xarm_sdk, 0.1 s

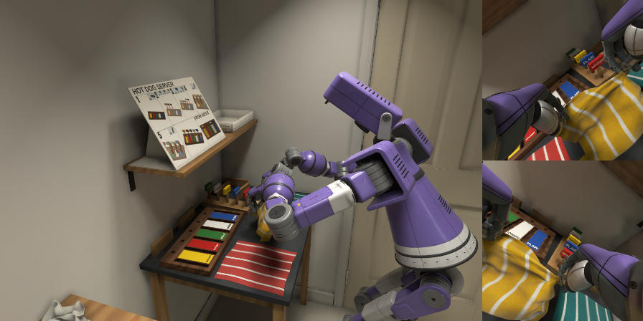R 572 -9 135, 2 1 -100, 97 23 3, 0, tips 17 57 119, 24 61 125, 5 40 120, -13 50 122. L 525 157 135, 3 0 -100, -99 -17 -3, 0, tips 16 -52 119, 23 -55 125, 3 -54 125, -13 -50 122. Base. Camera -155 1137 792, 58 -74 -34, -79 -61 -2
right.set_servo_cartesian([572.0, -8.8, 134.9, 178.5, -0.1, 103.5])
right.set_gripper_position(0)
right.move_thumb(16.6, 56.5, 118.9)
right.move_index(24.4, 61.4, 124.9)
right.move_middle(5.1, 40.1, 120.3)
right.move_ring(-12.7, 49.9, 121.6)
left.set_servo_cartesian([525.2, 157.2, 134.6, -178.5, -0.2, -80.3])
left.set_gripper_position(0)
left.move_thumb(15.7, -52.0, 119.2)
left.move_index(22.7, -54.6, 124.9)
left.move_middle(3.5, -54.5, 124.6)
left.move_ring(-12.6, -50.3, 121.5)
base.move(0.0, 0.0, 0.0)

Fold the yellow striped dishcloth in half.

right.set_servo_cartesian([579.8, -5.4, 157.9, 177.5, -0.1, 105.0])
right.move_thumb(20.5, 79.1, 103.3)
right.move_index(20.0, 41.0, 116.3)
right.move_middle(4.9, 38.2, 119.3)
left.set_servo_cartesian([528.7, 161.9, 156.6, -177.5, -0.2, -78.8])
left.move_thumb(20.2, -74.7, 104.9)
left.move_index(19.3, -34.2, 114.1)
left.move_middle(4.7, -43.4, 119.1)
left.move_ring(-12.6, -49.3, 121.5)
